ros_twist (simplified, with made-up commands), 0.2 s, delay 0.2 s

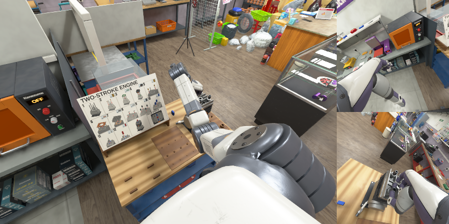R 484 -613 242, 0 -1 -100, -36 -93 1, 1, tips 19 36 106, 18 59 109, 6 45 63, -10 43 56, -22 42 51. L 395 466 515, 0 -17 -98, -100 -1 0, 96, tips 15 12 123, 21 -106 124, 4 -106 125, -13 -107 122, -28 -104 102. Base. Head -44 47. Camera 107 -56 816, 49 -48 -73, -70 -72 0

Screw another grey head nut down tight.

right_twist: {linear: {x: -0.001, y: 0.004, z: 0.000}, angular: {x: -0.01, y: 0.00, z: -0.87}}
right_gripper: {position: 0.000}
right_thumb: {thumb_x: 0.000, thumb_y: 0.000, thumb_z: 0.000}
right_index: {index_x: 0.000, index_y: 0.000, index_z: 0.000}
right_middle: {middle_x: 0.000, middle_y: 0.000, middle_z: 0.000}
right_ring: {ring_x: 0.000, ring_y: 0.000, ring_z: 0.000}
right_little: {little_x: 0.000, little_y: 0.000, little_z: 0.000}
left_twist: {linear: {x: 0.000, y: 0.000, z: 0.000}, angular: {x: 0.00, y: 0.00, z: 0.00}}
left_gripper: {position: 0.096}
left_thumb: {thumb_x: 0.000, thumb_y: 0.000, thumb_z: 0.000}
left_index: {index_x: 0.000, index_y: 0.000, index_z: 0.000}
left_middle: {middle_x: 0.000, middle_y: 0.000, middle_z: 0.000}
left_ring: {ring_x: 0.000, ring_y: 0.000, ring_z: 0.000}
left_little: {little_x: 0.000, little_y: 0.000, little_z: 0.000}
cmd_vel: {linear: {x: 0.000, y: 0.000}, angular: {z: 0.00}}
head: {pan: 0.00, tilt: 0.00}
